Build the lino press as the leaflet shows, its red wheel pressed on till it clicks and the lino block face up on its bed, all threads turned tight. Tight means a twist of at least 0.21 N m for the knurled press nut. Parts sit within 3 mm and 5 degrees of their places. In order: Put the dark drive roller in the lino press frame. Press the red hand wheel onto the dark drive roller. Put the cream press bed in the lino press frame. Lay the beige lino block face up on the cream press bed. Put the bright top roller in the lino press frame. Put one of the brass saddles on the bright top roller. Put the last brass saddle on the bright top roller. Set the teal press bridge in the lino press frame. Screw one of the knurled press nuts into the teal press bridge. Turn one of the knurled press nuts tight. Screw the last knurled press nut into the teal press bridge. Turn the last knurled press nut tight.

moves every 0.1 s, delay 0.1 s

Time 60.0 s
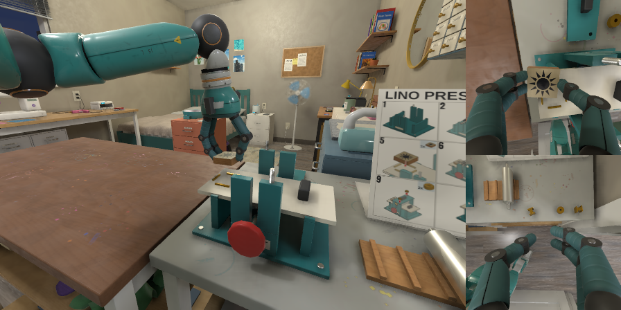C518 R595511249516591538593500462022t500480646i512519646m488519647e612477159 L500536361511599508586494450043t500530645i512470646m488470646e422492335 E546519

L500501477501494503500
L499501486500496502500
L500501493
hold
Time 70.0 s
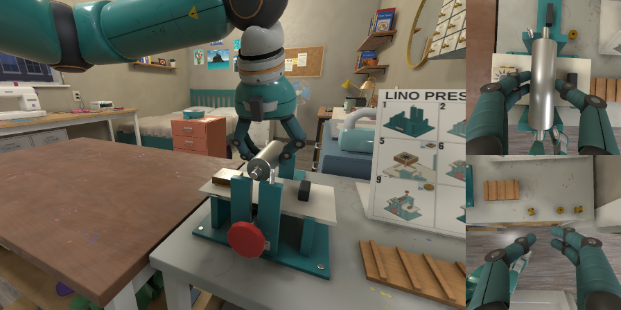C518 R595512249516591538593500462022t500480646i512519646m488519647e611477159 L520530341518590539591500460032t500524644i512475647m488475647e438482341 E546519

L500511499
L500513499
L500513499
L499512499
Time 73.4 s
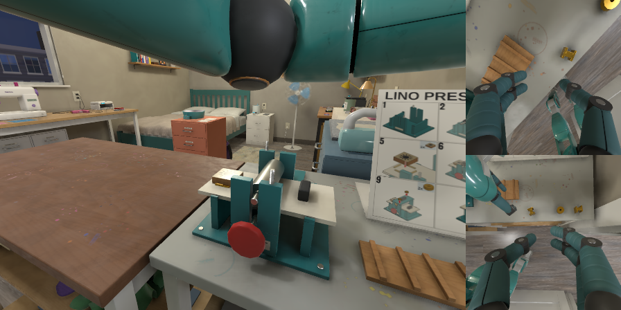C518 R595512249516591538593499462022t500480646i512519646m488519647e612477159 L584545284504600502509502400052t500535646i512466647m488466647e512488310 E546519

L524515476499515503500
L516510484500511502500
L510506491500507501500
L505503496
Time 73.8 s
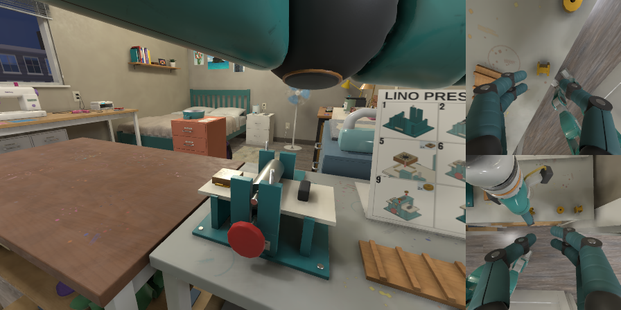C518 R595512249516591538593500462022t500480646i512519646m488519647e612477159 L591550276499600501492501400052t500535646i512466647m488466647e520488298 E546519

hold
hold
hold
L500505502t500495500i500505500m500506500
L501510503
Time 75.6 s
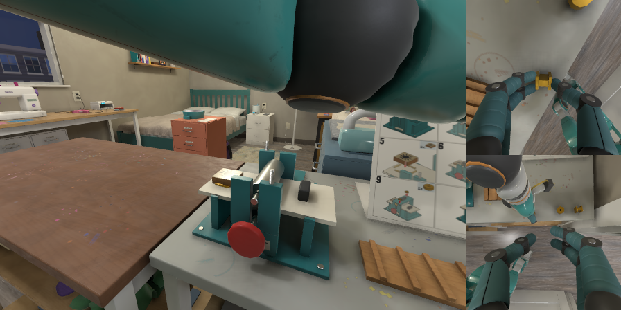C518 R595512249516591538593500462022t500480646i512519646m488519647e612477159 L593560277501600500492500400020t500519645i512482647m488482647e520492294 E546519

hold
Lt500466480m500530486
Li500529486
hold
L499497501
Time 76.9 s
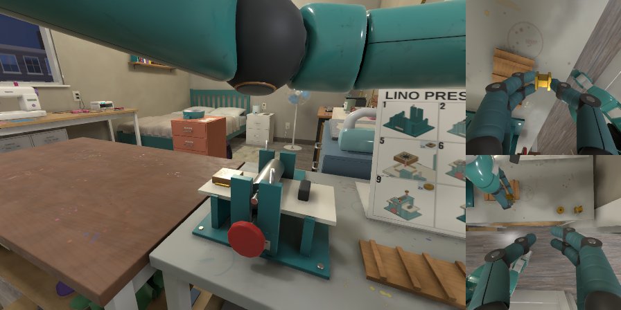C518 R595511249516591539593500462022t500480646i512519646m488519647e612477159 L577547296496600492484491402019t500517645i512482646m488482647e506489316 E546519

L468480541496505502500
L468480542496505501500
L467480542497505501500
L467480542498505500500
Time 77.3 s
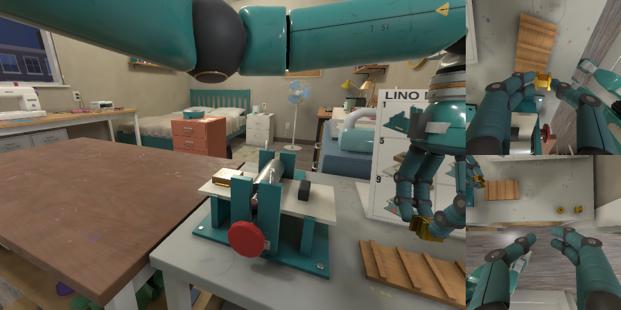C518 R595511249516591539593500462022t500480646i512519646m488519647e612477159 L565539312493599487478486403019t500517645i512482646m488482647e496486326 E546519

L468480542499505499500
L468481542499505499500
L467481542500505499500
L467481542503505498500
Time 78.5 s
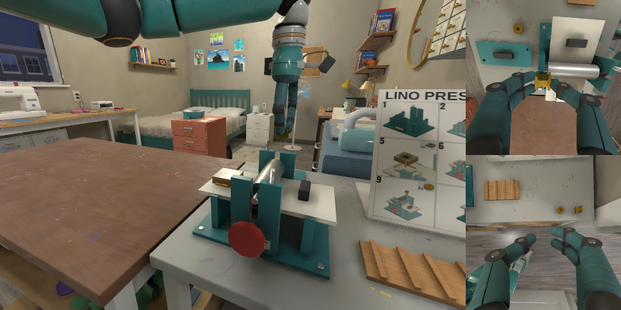C518 R595511249516591539593500462022t500480646i512519646m488519647e612477159 L528519359499600500460499408019t500517645i512482646m488482647e457472342 E546519

L499499502
hold
hold
L500503499
L500506499501500499500
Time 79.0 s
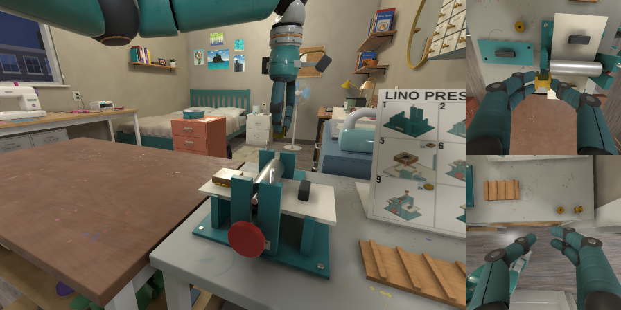C518 R595511249516591539593500462022t500480646i512519646m488519647e612477159 L528519360500600500459500409019t500517645i512482646m488482647e456472342 E546519

L500511500t500467481m500531485
L499513500501499499500
L499515499501499499500
L499513500
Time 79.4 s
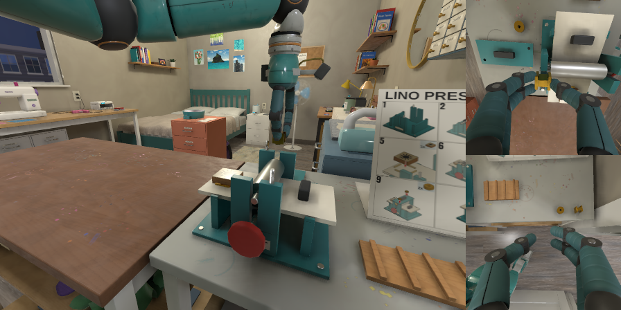C518 R595511249516591539593500462022t500480646i512519646m488519647e612477159 L527524359501600502460502408019t500517645i512482646m488482647e454474342 E546519

L499512500
L500511500
L500511500
L500511500
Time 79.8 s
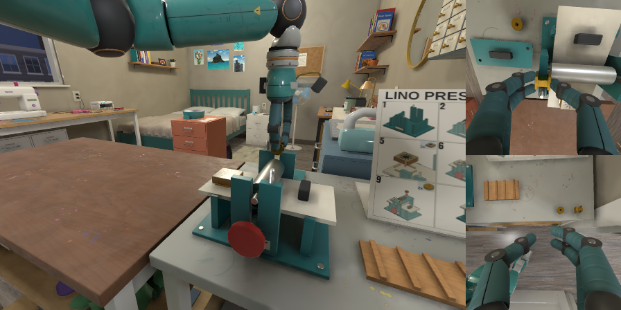C518 R595511249516591539593500462022t500480646i512519646m488519647e612477159 L527529359501600502460502408019t500517645i512482646m488482647e454476342 E546519

L500509500
L500506500
L500503500
hold
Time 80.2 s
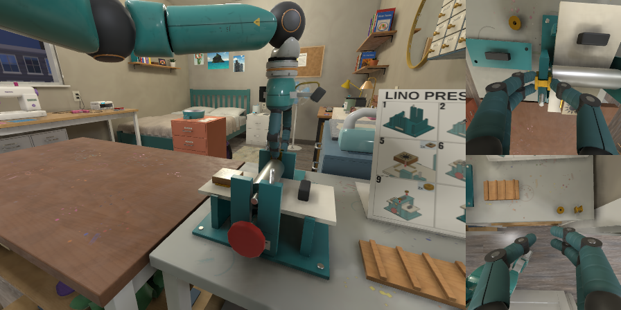C518 R595511249516591539593500462022t500480646i512519646m488519647e612477159 L527532359501600502460502408019t500517645i512482646m488482647e453478342 E546519

hold
R504503501t500497500i500503501m500502500 L500500500t500471485i500525489m500527488
R509508502499499501500t500489500i500511501m500511500 Lt500487495i500511496m500512496
R516514503497498501500t500485500i500515501m500515500 L500499500t500501500i500499500m500499500
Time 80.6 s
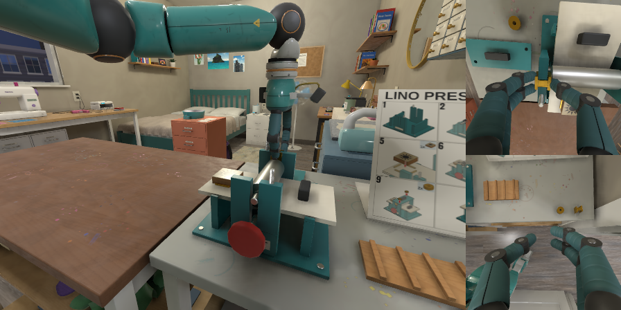C518 R596512249516591538593500462023t500480646i512519646m488519647e612477159 L527533359501600502460502408019t500517645i512482646m488482647e453478342 E546519

R523520505495498501500t500488500i500512500 L500498500t500502500i500498500m500498500
R531528507494498502500 L500497501501500499500t500503500i500497500m500497500
R537534508493497503500 L499494501500499498500t500503500i500497500m500497500
R541536508493497503500 L497488503499496496500t500505500i500496500m500496500
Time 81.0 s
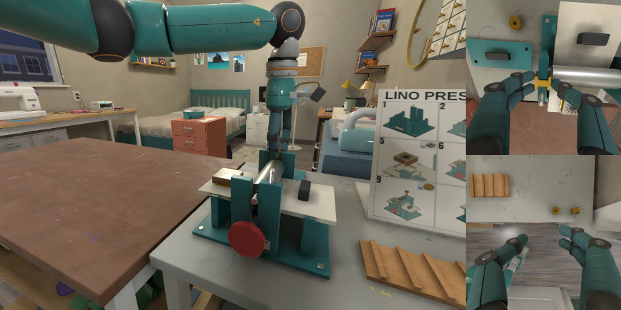C518 R607523252512594531594500466051t500465646i512533647m488534647e612482161 L527532360502600503460503408025t500521645i512479647m488479647e453477342 E546519

R542537508492497502500 L494482505499492494500i500497500
R541537508492497502500 L491477506498488490500
R539535508493497502500 L488475506497485486500
R533530507494498501500 L485476503496482484500e459495496
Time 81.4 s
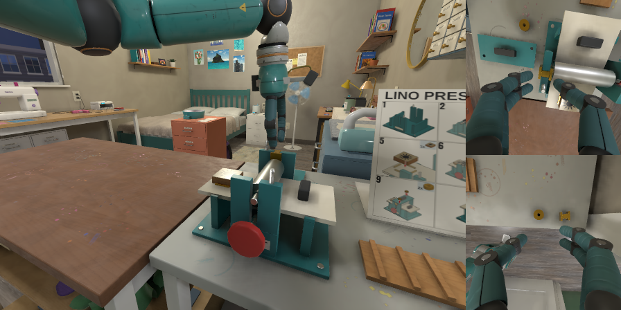C518 R623537255507597522595500470052t500465646i512534647m488534647e612487168 L525525361511599502471505404032t500525645i512475647m488475647e446475342 E546519

R527524506495498501500 L484478499496481483500
R519515504497499500500 L486482497496484485500
R511510502498499500500 L488487497496487488500
L491491497497491491500
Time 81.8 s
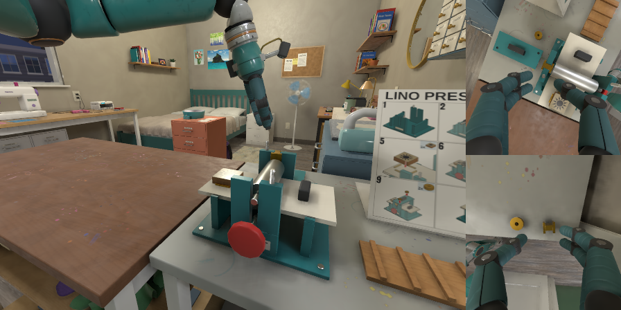C518 R635548257503599514596501473052t500465646i512534647m488534647e611491177 L519515361534594503498504400033t500525645i512475647m488475647e429472340 E546519

R501501501 L495494498498495494500
L498497499
L499499500500499500500
L500500500
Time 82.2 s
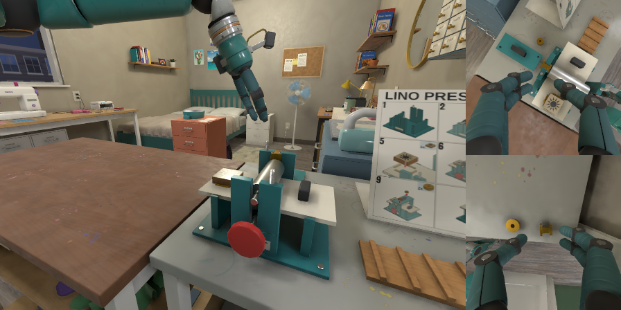C518 R636549257503599514596500473052t500465646i512534647m488534647e611491178 L517512361543590503507500400033t500525645i512475647m488475647e421470337 E546519

hold
Rt500504500i500495500m500495500
R501505500t500505500
R503510500t500505500i500495500m500495500
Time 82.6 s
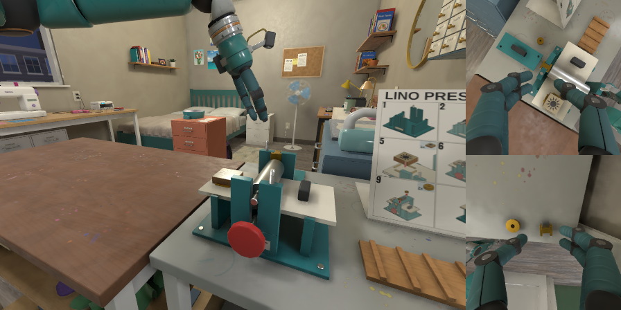C518 R636549258504599514596500473049t500466646i512532647m488533647e611491178 L517512361542591504508501400033t500525645i512475647m488475647e421469337 E546519

R503513501t500505500i500494500m500494500
R502512501t500506500i500494500m500494500
R501513501i500494500m500494500
R501512500500500499500t500506500i500494500m500494500
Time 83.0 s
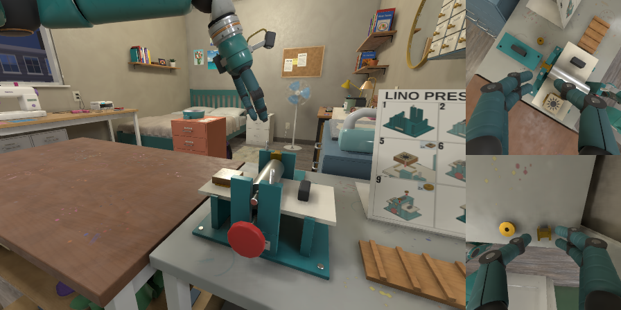C518 R637555258503599514596500473036t500473646i512525647m488526647e611493179 L517512361542591504508501400033t500525645i512475647m488475647e421470337 E546519

R500509500t500506500i500494500m500494500
R500506500t500506500i500494500m500494500
Rt500506500i500494500m500494500
Rt500501500i500494500m500494500
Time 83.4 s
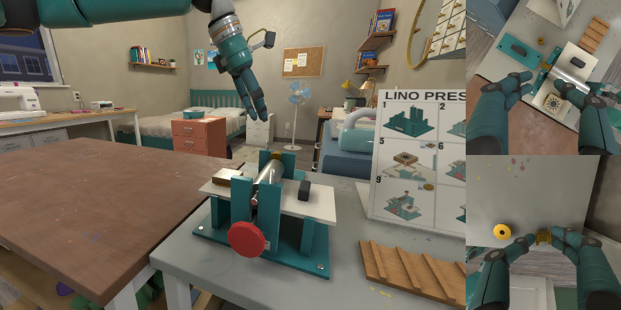C518 R637558258504599514596500473023t500479646i512519647m488520647e610495179 L517512361542591504508501400033t500525645i512475647m488475647e421469337 E546519

Rt500508497i500494498m500494498
Rt500522490i500484493m500484493
Rt500534481i500475488m500475488
Rt500536478i500472486m500473486
R500500500t500536479m500472487
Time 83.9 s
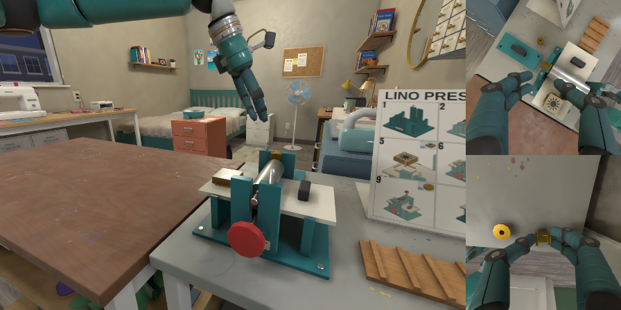C518 R637558258504599514596500473019t500481645i512517647m488517646e610495179 L517512361542591504508501400033t500525645i512475647m488475647e421470337 E546519

hold
hold
R498497501i500471486
R495494503500499500500
R488489507500497500500
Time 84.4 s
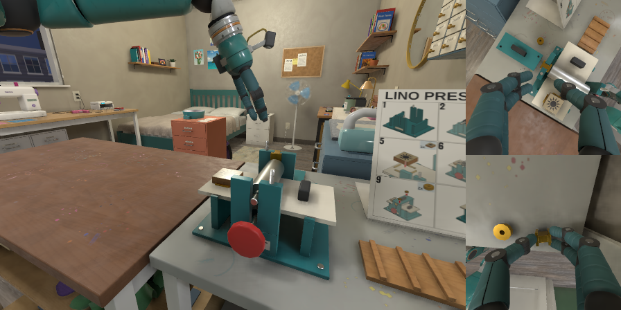C518 R637558258504599514596500473018t500482645i512517647m488518646e610495180 L517512361542591504508501400033t500525645i512475647m488475647e421469337 E546519

R479485512500495500500
R469481517499493500500
R460479522499491499500
R454478526499490499500
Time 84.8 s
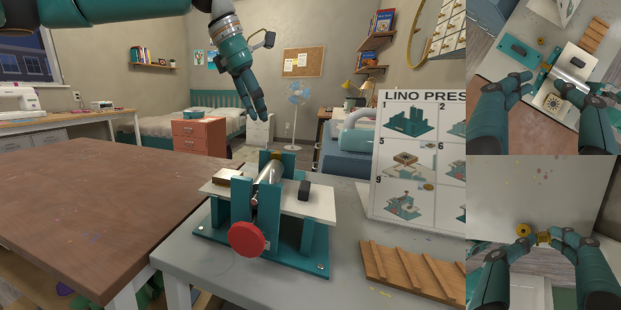C518 R628552263503599514598499480018t500482645i512517647m488518646e610493182 L517512361542591504508501400033t500525645i512475647m488475647e421469337 E546519

R451478527499489499500
R449477528500488500500
R449478528500488500500
R449478529499488499500
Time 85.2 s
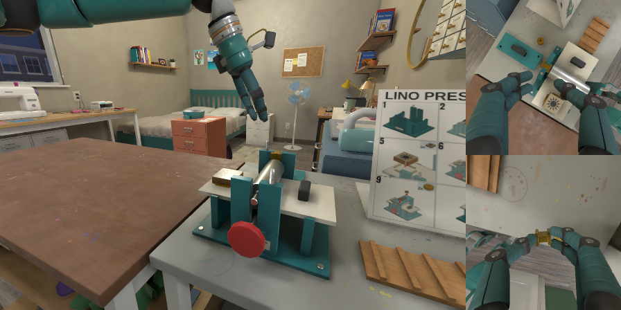C518 R607542274503599513600497496018t500482645i512517647m488518646e610491192 L517512361542591504508501400033t500525645i512475647m488475647e421470337 E546519

R449478529499489499500
R449478528499489500500
R450478527499488500500e484493541
R449478528499486500500e480492542
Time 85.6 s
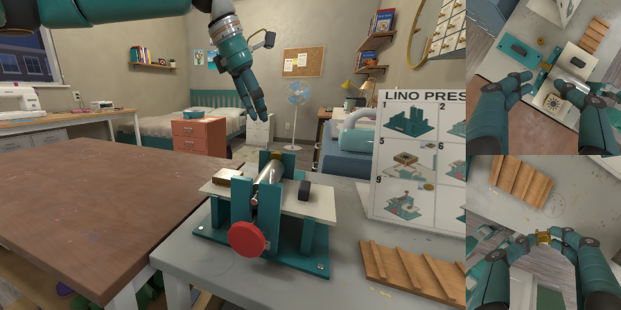C518 R585533286502599513599496514018t500482645i512517647m488518646e605488208 L517512361542591504508501400033t500525645i512475647m488475647e421470337 E546519

R449480529499485500500
R448480529500483501500
R448483528499481502500
R448484528499478502500t500534480m500472486
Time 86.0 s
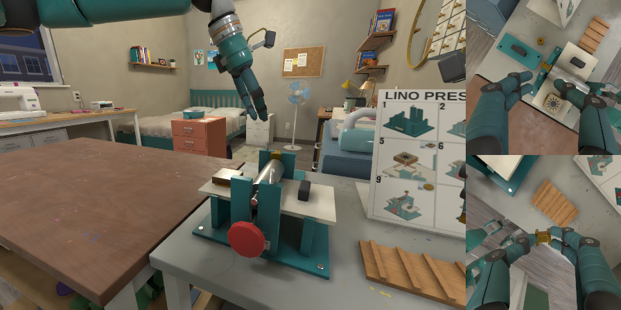C518 R562524298499599511593497536018t500482645i512517647m488518646e595483227 L517512361542591504508501400033t500525645i512475647m488475647e421469337 E546519

R448484528499476503500
R448485529500476503500
R448487528500476503500
R448492526501476503500
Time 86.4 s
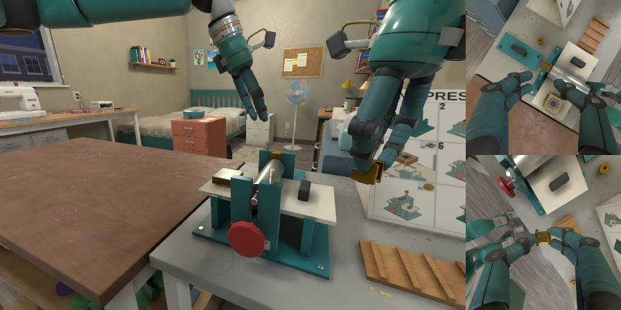C518 R537516312491599508573501569018t500482644i512517647m488518646e575475246 L517512361542591504508501400033t500525645i512475647m488475647e421469337 E546519

R451497524501478502500
R458502520502481500500
R467505516502484500500
R478506510502489500500
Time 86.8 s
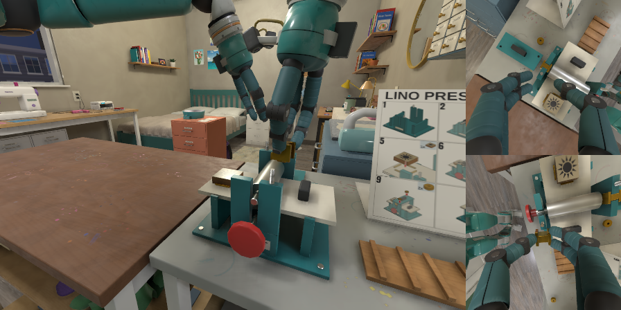C518 R516516321487599505547501588018t500482644i512517647m488518646e558471254 L517512361542591504508501400033t500525645i512475647m488475647e421469337 E546519

R487504506501494500500
R495502503
R498501500501499500500
hold
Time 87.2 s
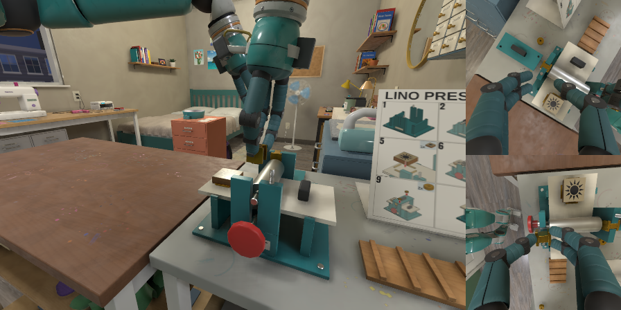C518 R511518323486599505540501592018t500482644i512517647m488518646e554471255 L517512361542591504508501400033t500525645i512475647m488475647e421469337 E546519

R501500500
hold
R500502500500501499500
R500506499501501499500e501507500
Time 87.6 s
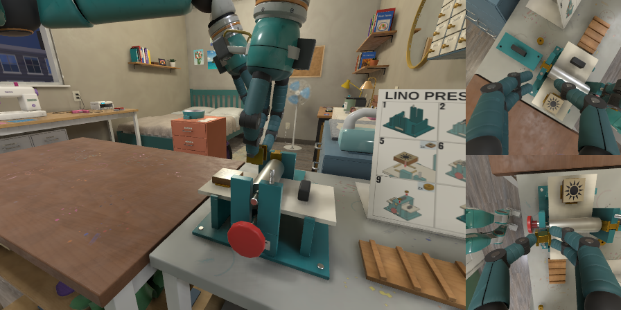C518 R511518323487599506540500592018t500482644i512517647m488518646e554471255 L517512361542591504508501400033t500525645i512475647m488475647e421469337 E546519

R500510499502501499500
R501513499502501500500
R501513499501501500500
R501513499501501499500
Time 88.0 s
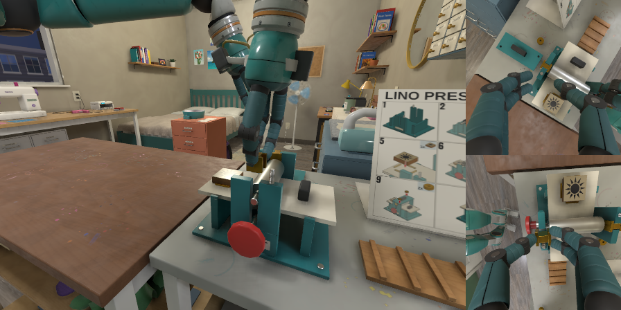C518 R512523323488599508541497591018t500482644i512517647m488518646e556476254 L517512361542591504508501400033t500525645i512475647m488475647e421469337 E546519

R500512499
R500511500
R500512500
R500512500
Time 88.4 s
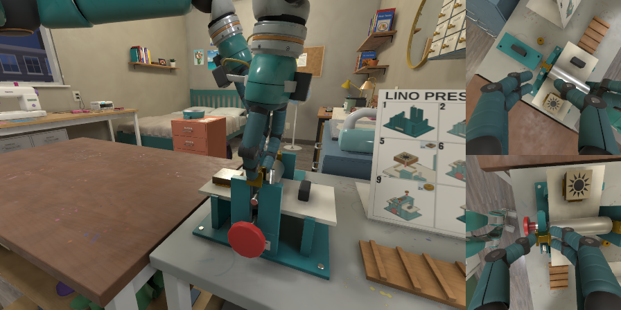C518 R512527323489599509542496591018t500482644i512517646m488518646e557478254 L517512361542591504508501400033t500525645i512475647m488475647e421469337 E546519

R500510500
R501506500t500534481i500471485
hold
hold
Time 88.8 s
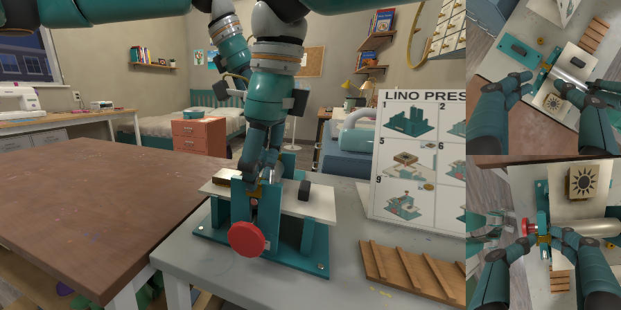C518 R511531323489599509542496591018t500482644i512517646m488518646e556480254 L517512361542591504508501400033t500525645i512475647m488475647e421469337 E546519

Rt500526488i500477490m500478491 L502503502500498500500t500504501i500496500m500496500
R500499500t500509497i500492498m500492498 L505506504500495500500t500507501i500494500m500494500
Rt500499500i500501500m500501500 L509512508499491500500t500506500
R500498500t500498500i500502500m500502500 L512517512499486501500
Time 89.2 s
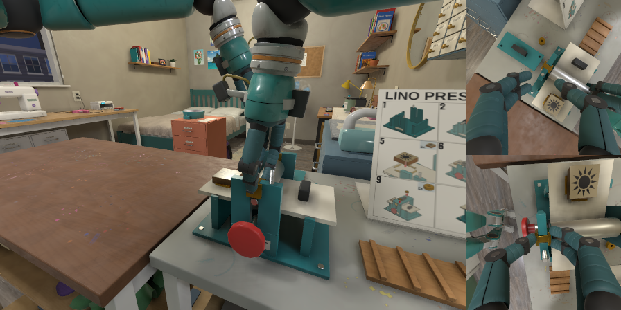C518 R512531323489599509542496591019t500481645i512517647m488518647e556480254 L518514361542591505511501401038t500528646i512473647m488472647e422470338 E546519

R501497500500501500500t500497500i500503500m500503500 L517524516499481502500
R503494499500502501500t500497500i500504500m500504500 L520528520499477501500
R509488495501505501500 L522531521499475501500m500500499
R516482491502509502500i500504500m500503500 L523532522498474502500
